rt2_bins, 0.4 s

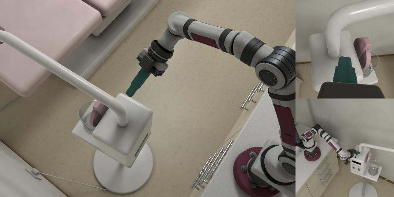R 97 -485 1093, 73 -14 -67, -19 -98 1, 0. Camera 347 -259 1849, -32 -21 -92, -59 81 2

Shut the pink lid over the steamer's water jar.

0 168 99 91 126 113 125 255
